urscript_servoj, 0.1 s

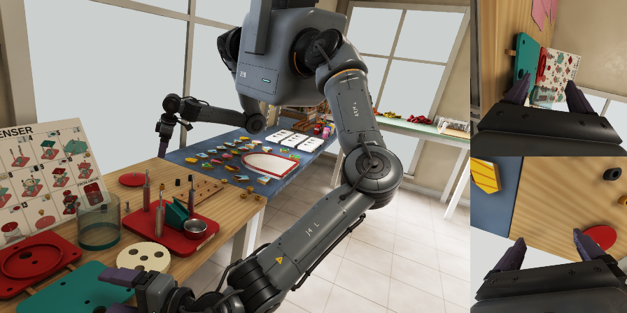R joints -31 1 14 134 14 -97 -1, 256 -368 98, 10 -13 -99, 42 90 -8, 94. L joints 24 53 -56 64 1 45 -42, 571 341 96, 66 -73 -18, 10 -15 98, 70. Torso joints 641. Base. Camera 632 794 550, -51 -79 -35, -86 50 12
servoj([-0.5497, 0.0123, 0.2448, 2.3403, 0.2457, -1.6883, -0.0088]) # right
rq_move(0) # right
servoj([0.4150, 0.9230, -0.9849, 1.1198, 0.0169, 0.7800, -0.7267]) # left
rq_move(66) # left
set_torso([0.641])
set_base([0.000, 0.000, 0.0000])

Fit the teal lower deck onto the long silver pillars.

servoj([-0.5491, 0.0131, 0.2432, 2.3397, 0.2454, -1.6881, -0.0069]) # right
servoj([0.3812, 0.8667, -0.9433, 1.0441, 0.0615, 0.7992, -0.7071]) # left
set_base([0.000, 0.000, -0.0003])
